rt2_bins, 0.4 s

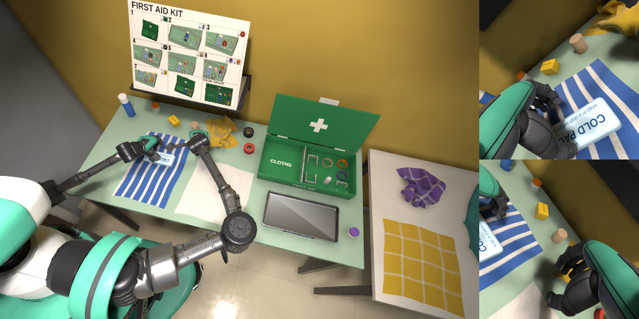R 562 -202 131, 0 0 -100, 91 41 0, 37, tips 15 21 124, 21 73 125, 4 73 125, -12 73 122, -28 75 109. L 539 -10 59, 9 0 -100, -100 1 -9, 67, tips 15 -5 125, 21 -88 126, 4 -87 126, -12 -88 122, -28 -86 109. Base. Camera 65 -458 1019, 48 6 -87, 22 -97 5

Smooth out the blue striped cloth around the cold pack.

0 146 152 110 128 128 122 181 128 128 128 128 126 128 128 126 127 128 128 128 128 128 128 148 152 132 129 134 108 158 128 118 128 128 135 128 128 135 128 128 135 128 129 133 128 128 128 128
